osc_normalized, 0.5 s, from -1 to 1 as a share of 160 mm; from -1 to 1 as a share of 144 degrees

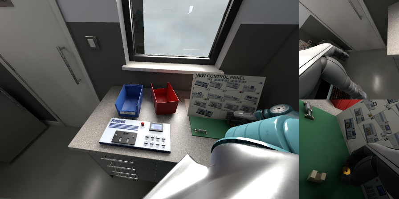R 88 -697 25, 0 0 -100, 100 -5 0, 20, tips 15 29 124, 24 65 125, 7 63 126. L 419 320 352, 0 0 -100, -100 0 0, 96, tips 15 12 123, 21 -106 124, 4 -106 125. Base. Head -37 41. Camera 104 -50 566, 60 -45 -66, -60 -80 0

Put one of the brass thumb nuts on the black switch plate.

[0.015, 0.024, 0.132, 0.000, 0.000, 0.016, 0.95, 0.007, 0.043, -0.015, -0.005, -0.006, -0.001, -0.006, -0.018, -0.013, 0.000, 0.000, 0.000, 0.000, 0.000, 0.000, -1.00, 0.000, 0.000, 0.000, 0.000, 0.000, 0.000, 0.000, 0.000, 0.000, 0.000, 0.000, 0.000, 0.000, 0.000]
